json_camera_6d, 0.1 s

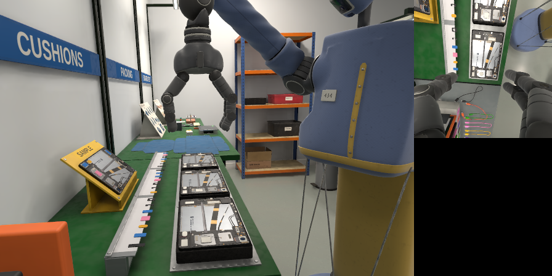R -15 -37 616, 3 98 18, 99 -5 10, 101, tips 0 -67 177, 15 56 178, -15 56 178. Base. Camera 1163, -3 -98 -18
{"arm": {"position": [-0.015, -0.037, 0.616], "rotation": [-0.104, -0.173, 0.979, 0.994, -0.050, 0.097], "gripper": 0.101, "thumb": [0.000, -0.067, 0.177], "index": [0.015, 0.056, 0.178], "middle": [-0.015, 0.056, 0.178]}, "base": [0.000, 0.000, 0.000]}

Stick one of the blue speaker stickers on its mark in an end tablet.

{"arm": {"position": [-0.042, -0.043, 0.652], "rotation": [-0.446, -0.151, 0.882, 0.895, -0.101, 0.435], "gripper": 0.082, "thumb": [0.000, -0.058, 0.177], "index": [0.015, 0.044, 0.175], "middle": [-0.015, 0.044, 0.175]}, "base": [0.000, 0.000, 0.000]}
